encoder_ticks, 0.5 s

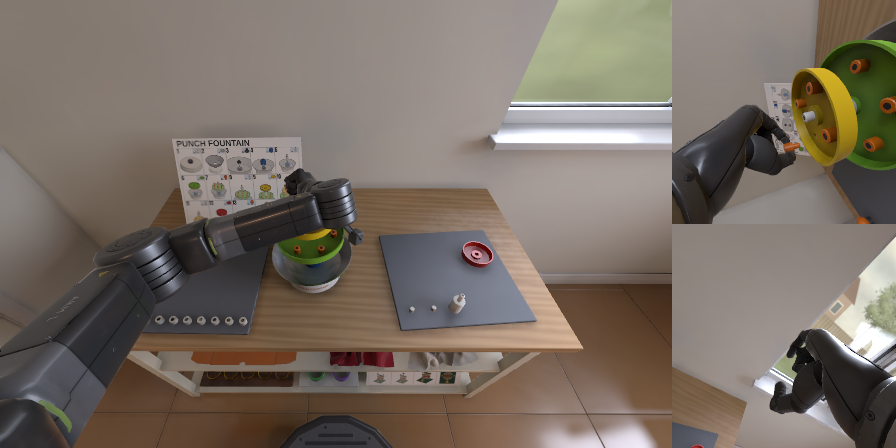R joints 100 47 -23 84 53 -101 12, 497 -401 1480, 50 0 -87, 87 0 50, 26, tips 16 19 106, 16 76 107, 6 44 74, -10 41 66, -21 39 60. L joints 67 14 -77 91 4 -106 24, 556 116 1028, 21 78 -59, -96 26 0, 5, tips 16 -32 125, 16 -60 126, 7 -44 67, -10 -42 59, -22 -40 54. Torso joints 368. Base. Head 0 46. Camera 75 -3 1461, 69 0 -72, 0 -100 0
3188,2583,1781,3004,2647,896,2179,26,16,19,106,16,76,107,6,44,74,-10,41,66,-21,39,60,2807,2208,1177,3085,2096,838,2322,5,16,-32,125,16,-60,126,7,-44,67,-10,-42,59,-22,-40,54,368,0,0,2048,2047,2571

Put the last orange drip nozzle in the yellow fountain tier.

3188,2582,1781,3004,2648,896,2180,25,16,18,107,16,76,107,6,44,74,-10,41,65,-21,39,59,2792,2174,1134,3027,2052,850,2331,0,16,-37,124,17,-54,125,6,-44,67,-10,-42,59,-22,-40,54,368,0,0,2048,2047,2571
